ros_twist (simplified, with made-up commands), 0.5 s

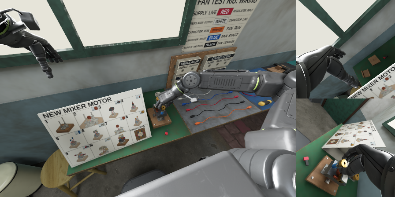R 405 -200 960, 13 2 -99, 3 100 2, 22, tips 12 23 104, 20 58 105, 5 57 105, -9 36 47, -18 35 43. L 499 177 1219, 0 0 -100, -100 0 0, 81, tips 13 10 103, 18 -89 104, 3 -90 105, -11 -90 102, -24 -88 86. Base. Camera 128 -24 1390, 63 -20 -75, -31 -95 0

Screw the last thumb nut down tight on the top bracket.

right_twist: {linear: {x: 0.001, y: 0.000, z: -0.006}, angular: {x: -0.06, y: 0.16, z: 0.45}}
right_gripper: {position: 0.034}
right_thumb: {thumb_x: 0.000, thumb_y: -0.016, thumb_z: 0.000}
right_index: {index_x: 0.000, index_y: 0.007, index_z: 0.000}
right_middle: {middle_x: 0.000, middle_y: 0.010, middle_z: 0.000}
right_ring: {ring_x: 0.000, ring_y: -0.005, ring_z: 0.014}
right_little: {little_x: 0.001, little_y: -0.005, little_z: 0.011}
left_twist: {linear: {x: 0.000, y: 0.000, z: 0.000}, angular: {x: 0.00, y: 0.00, z: 0.00}}
left_gripper: {position: 0.081}
left_thumb: {thumb_x: 0.000, thumb_y: 0.000, thumb_z: 0.000}
left_index: {index_x: 0.000, index_y: 0.000, index_z: 0.000}
left_middle: {middle_x: 0.000, middle_y: 0.000, middle_z: 0.000}
left_ring: {ring_x: 0.000, ring_y: 0.000, ring_z: 0.000}
left_little: {little_x: 0.000, little_y: 0.000, little_z: 0.000}
cmd_vel: {linear: {x: 0.000, y: 0.000}, angular: {z: 0.000}}
